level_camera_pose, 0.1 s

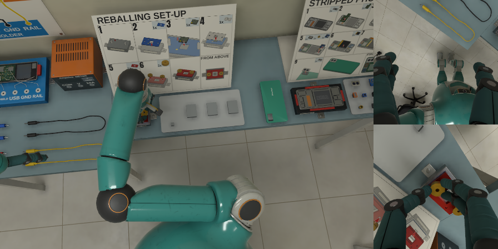R -142 933 319, -1 100 1, -54 0 -84, 14, tips 0 -15 145, 12 16 146, -12 16 146. L -414 712 81, 0 100 0, 81 0 58, 126, tips 0 75 145, 12 -74 147, -12 -74 147. Base. Camera 987, 0 96 28, 100 0 0
R465733330499600501446500416014t500500500i500500500m500500500 L396678270500600500581500558126t500500500i500500500m500500500 B500500500

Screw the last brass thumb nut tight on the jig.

R465733330499600501413499450000t500522489i500482493m500483493
